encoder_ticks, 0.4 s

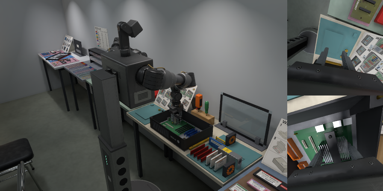R joints 72 -12 -118 62 -61 -5 -104, 472 39 54, 0 0 -100, 100 3 0, 70. L joints 100 59 -122 129 -68 -11 -107, 373 374 232, 0 0 -100, 99 10 0, 43. Torso joints 879. Base. Camera -601 -1277 1054, 46 78 -42, 84 -53 -7
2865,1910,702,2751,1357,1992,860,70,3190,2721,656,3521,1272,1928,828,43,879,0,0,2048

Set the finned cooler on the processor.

2863,1909,701,2748,1358,1991,860,60,3190,2721,656,3521,1272,1927,829,43,879,0,0,2048
